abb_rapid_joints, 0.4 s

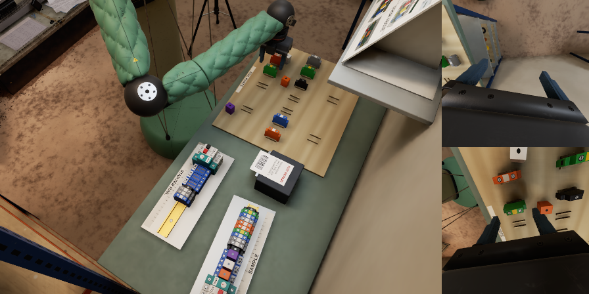R joints 58 21 -85 114 -121 95 -20, 555 100 80, 0 0 -100, 95 33 0, 69. L joints 6 106 -25 128 91 -66 34, 498 548 253, 0 0 -100, 0 100 0, 110. Torso joints 866. Base. Camera 1075 -625 953, -37 34 -86, 67 74 0
T_ROB_R: MoveAbsJ [57.8,21.1,-84.6,113.6,-120.8,95.3,-19.6], vmax, fine, tool0;
T_ROB_R: g_MoveTo 68.7;
T_ROB_L: MoveAbsJ [5.7,105.8,-24.6,128.4,91.2,-65.6,34.2], vmax, fine, tool0;
T_ROB_L: g_MoveTo 110.0;
Set_torso [865.7];
Set_base [0.0,0.0,0.0];

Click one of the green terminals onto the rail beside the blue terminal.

T_ROB_R: MoveAbsJ [56.1,21.2,-86.3,111.5,-123.2,92.7,-20.7], vmax, fine, tool0;
T_ROB_L: MoveAbsJ [5.7,105.8,-24.5,128.5,91.2,-65.7,34.3], vmax, fine, tool0;
